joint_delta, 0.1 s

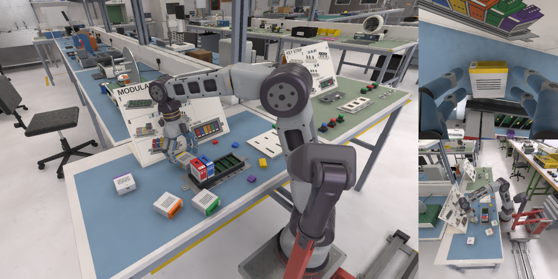R joints -27 14 90 2 87 102, 722 225 35, -18 -5 -98, 26 -97 0, 72, tips 18 -44 146, 18 44 146, -18 44 146, -18 -44 146. Torso joints 111. Base. Camera 137 493 520, 69 -46 -55, -57 -82 -4

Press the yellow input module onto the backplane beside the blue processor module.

R500501515500483500501t500500500i500500500m500500500r500500500 B500500500
